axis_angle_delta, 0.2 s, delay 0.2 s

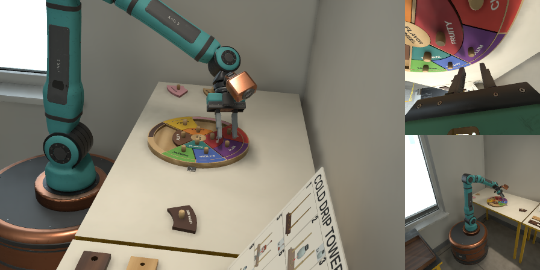R 644 43 65, 36 -53 -76, 82 57 0, 34. Base. Camera 1132 -1115 687, -39 80 -45, 88 46 6

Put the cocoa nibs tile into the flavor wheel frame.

position: 1.6 -10.3 2.5; rotation: -0.03 -0.02 -1.00 10.0
base: 0.0 0.0 0.0
